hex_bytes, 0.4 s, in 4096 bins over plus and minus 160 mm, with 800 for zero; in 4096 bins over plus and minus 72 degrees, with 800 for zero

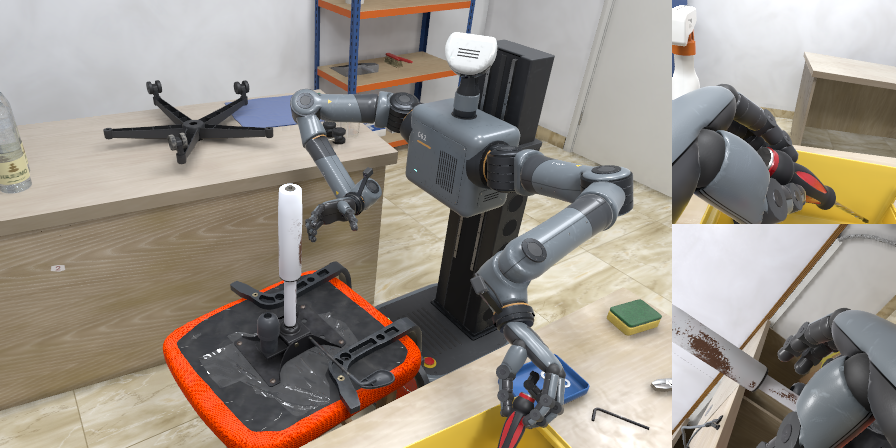R 17 735 1139, 8 1 -100, -100 0 -8, 83, tips 17 -3 123, 28 96 125, 6 96 125, -17 97 121. L 291 663 534, -39 65 -65, -75 18 63, 18, tips 17 -31 123, 25 -65 124, 6 -64 124, -14 -43 56. Camera 1584, 2 54 84, 100 -3 0

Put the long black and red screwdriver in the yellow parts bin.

8008017FF8008008002328008008008008008008008008008008008007718248D480D812855F8A800800800800800800800800800800800800
